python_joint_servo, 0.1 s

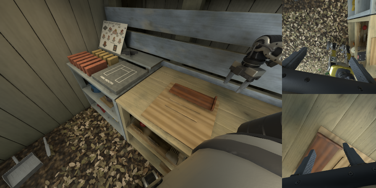R joints 104 106 -98 78 -95 95 82, 233 -666 171, -1 0 -100, -94 34 1, 70. L joints 156 43 -118 84 -46 115 -141, 361 260 506, 0 0 -100, 0 -100 0, 110. Torso joints 421. Base. Head -28 44. Camera 112 -38 498, 63 -34 -69, -47 -88 0
right.servo_j([1.815, 1.844, -1.707, 1.354, -1.657, 1.664, 1.424])
right.gripper.move(0.070)
left.servo_j([2.719, 0.743, -2.062, 1.465, -0.802, 2.003, -2.456])
left.gripper.move(0.110)
torso.move(0.421)
base.move(0.000, 0.000, 0.000)
head.move(-0.492, 0.769)

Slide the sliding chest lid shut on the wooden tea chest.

right.servo_j([1.815, 1.849, -1.705, 1.355, -1.657, 1.663, 1.421])
left.servo_j([2.718, 0.741, -2.061, 1.465, -0.801, 2.003, -2.454])
base.move(0.000, 0.000, 0.037)
